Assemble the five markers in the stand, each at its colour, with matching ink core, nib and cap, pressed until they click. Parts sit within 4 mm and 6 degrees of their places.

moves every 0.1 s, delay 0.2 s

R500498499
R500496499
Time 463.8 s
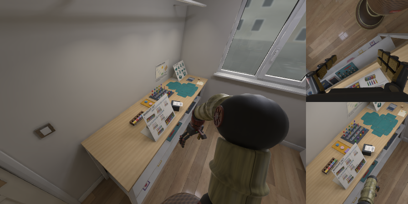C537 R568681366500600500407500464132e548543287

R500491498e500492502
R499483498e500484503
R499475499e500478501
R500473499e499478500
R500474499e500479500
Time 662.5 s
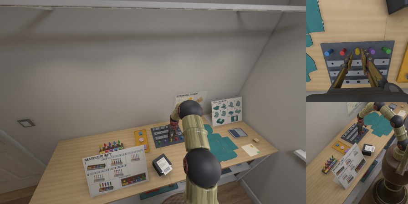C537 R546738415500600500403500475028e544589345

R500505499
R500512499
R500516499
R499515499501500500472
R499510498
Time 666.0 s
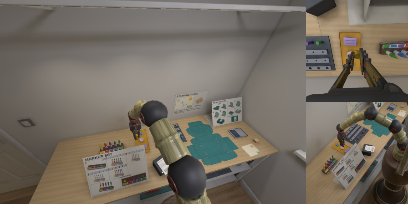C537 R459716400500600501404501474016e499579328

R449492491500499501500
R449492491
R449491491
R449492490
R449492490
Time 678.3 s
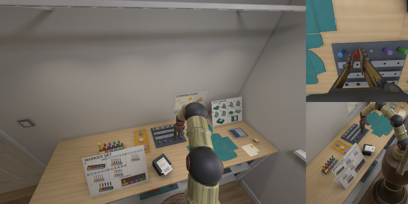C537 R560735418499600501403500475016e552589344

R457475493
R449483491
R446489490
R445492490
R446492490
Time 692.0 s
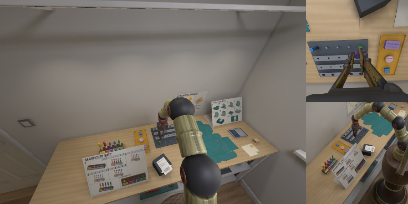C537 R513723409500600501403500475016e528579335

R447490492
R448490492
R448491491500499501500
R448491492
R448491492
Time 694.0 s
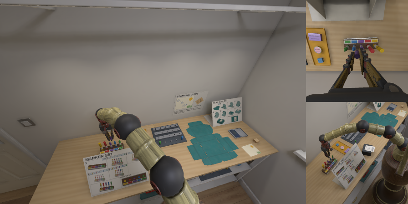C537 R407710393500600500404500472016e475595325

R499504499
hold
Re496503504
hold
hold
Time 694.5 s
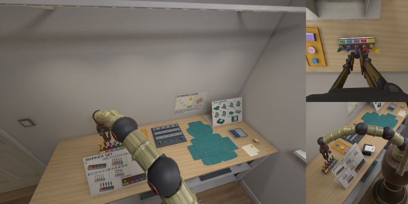C537 R404713393499600500404499472016e473597325

R501504500
R502508500
R502511499
R502509499
R502509499
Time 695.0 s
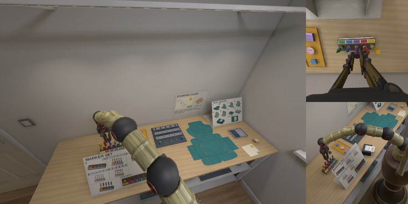C537 R404717393499600500404500472016e473599326

R502508499
R502508499
R501507499
R502507499
R502508498
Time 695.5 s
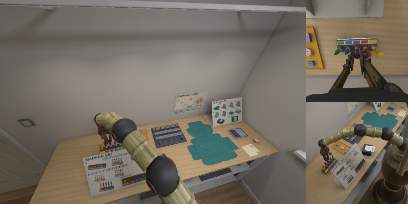C537 R404723393499600500404500472016e472602327

R503508498
R504510497
hold
hold
R502505498
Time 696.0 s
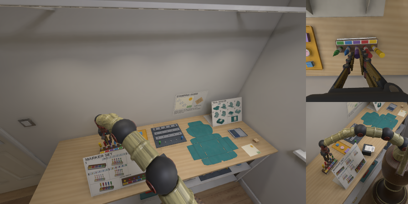C537 R403723394499600501404499472016e470603328

R501500498
R501495498
R502491498
R502491498
hold
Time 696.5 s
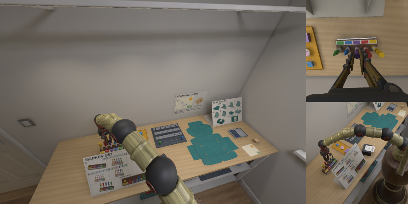C537 R404722393500600500404500472016e472602327

hold
hold
hold
R502498499500500501500
R502499499
R501502499
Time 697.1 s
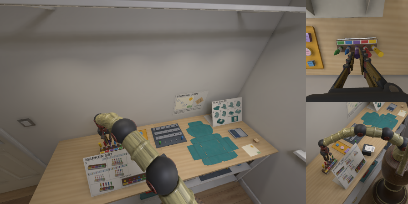C537 R404721393500600501404500472016e472601327

R501504499500500500512
R501503499
hold
R502499499
hold
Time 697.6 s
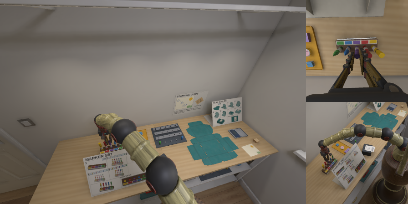C537 R404723393500600501404500472016e471603327

hold
hold
hold
hold
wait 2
R503498500
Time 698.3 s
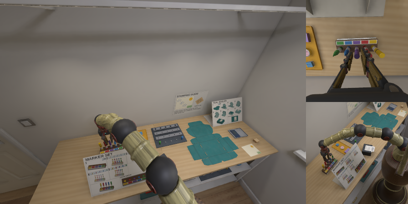C537 R404723393499600501404500472028e472603327

hold
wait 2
R502491499
R502483499
R502472499
R503467499
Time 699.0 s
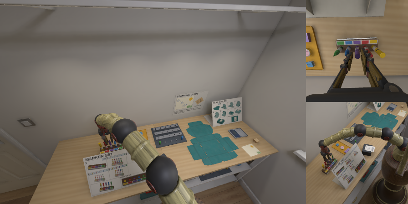C537 R405722393499600501404500472028e473601326

R511471500
R521480502
R536492505
R547499508
R553504508
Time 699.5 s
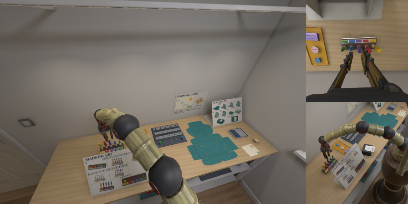C537 R410709394499600501404499472028e479590325

R554505507
R554507507
R553508507
R553508508
R553507508
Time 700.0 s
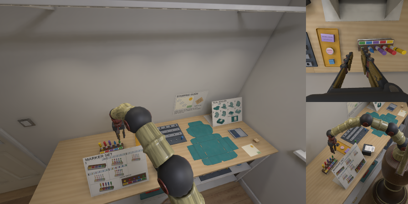C537 R440714399499600501404499472028e492583328

R554507508
R554507508500501499500
R554507507
R553508507
R553508508
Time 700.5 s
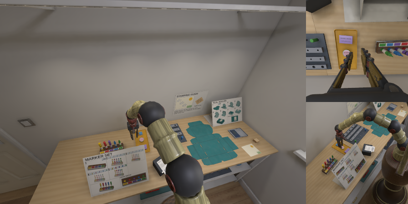C537 R465718404499600501404499473028e505580331

R554507508500501500500
R554508507
R554508508
R553508508
R553507508
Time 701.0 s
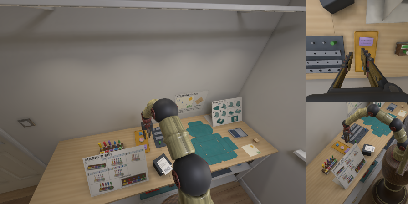C537 R493723408498600501404499474028e519580336

R553507508500501499500
R553508507
R553508507
R553508507
R553507508
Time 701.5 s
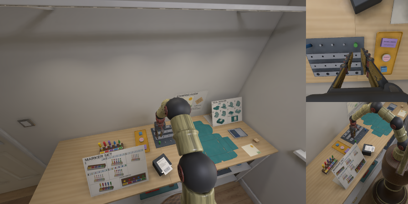C537 R524729413499600500403499475028e533583340

R552507508
R552507508501501499500
R552507507
R552508507
R550507507
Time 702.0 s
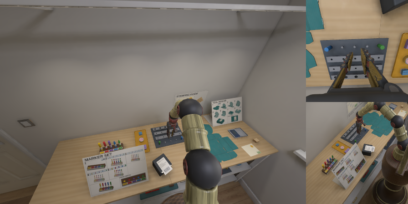C537 R549733418499600500403499475028e548588344

R545506506
R537504505
R526503503
R515501501500501499500
R506499500
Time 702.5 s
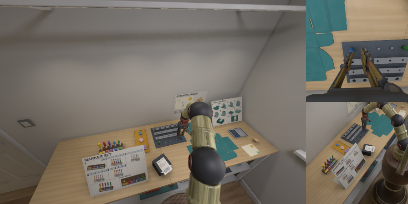C537 R572738421499600501403499475028e559594347

hold
hold
hold
hold
hold
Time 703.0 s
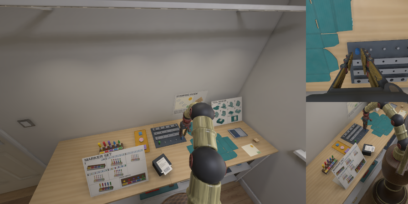C537 R575738422499600500403499476028e560595347

R498498498
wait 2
R499498499
hold
R499499499
R499504498500499500500
R499511498
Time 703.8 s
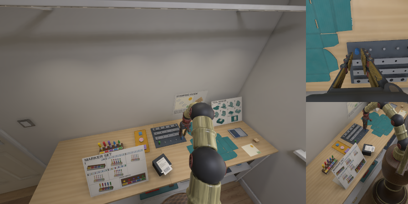C537 R575738422499600500403499476028e560595347

R499516499
R500517499501500500472
R500511499
R499505498
Re499504508
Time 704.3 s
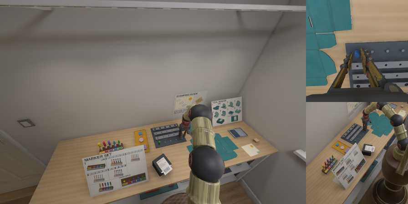C537 R575746422499600501403499475028e561600349

hold
hold
R500498499
hold
hold
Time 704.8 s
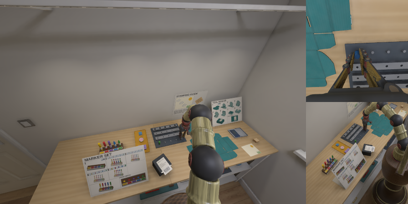C537 R575747422499600501403499475017e561600350

R500491499
R499482499
R499469498
R496461497
R485459497
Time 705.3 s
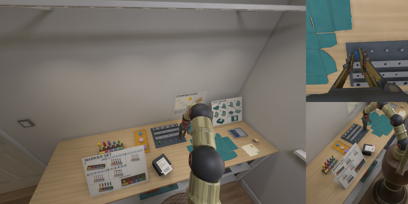C537 R574740421499600501403500475016e560595347

R472464494
R459474493
R451482492
R448489490
R447491491
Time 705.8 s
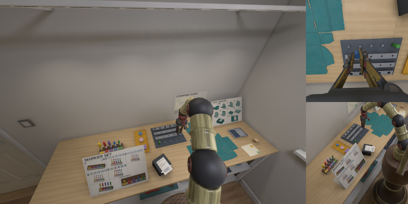C537 R556724419500600501403500475016e550583341

R447492490
R447492490499499501500
R447492490
R447493491
R447493491
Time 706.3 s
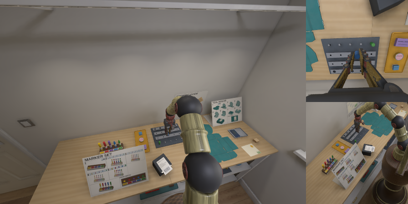C537 R528720414500600500403500475016e536578338

R447492490
R447492490
R448492490500499501500
R448493491
R448493491
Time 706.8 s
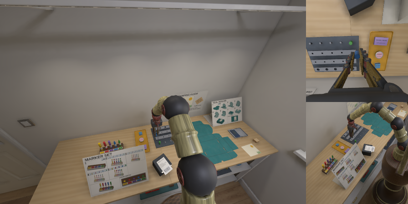C537 R503717410500600501403500474016e522576334

R448493491
R448492491
R448491491500499501500
R448492491
R449492491
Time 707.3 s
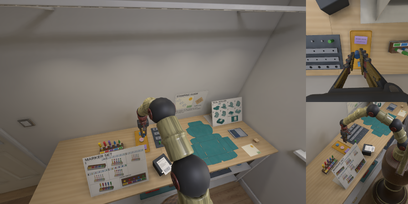C537 R472714405500600501404500473016e509577331

R449493491
R449491492
R449492491500499501500
R449492491
R449493491
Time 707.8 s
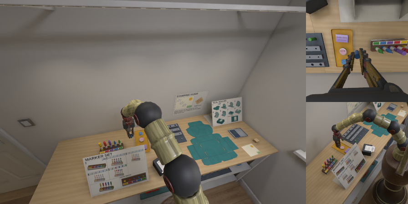C537 R444711401500600500404500472016e495581328

R450494491
R451495492
R456500493
R465506494
R479509495
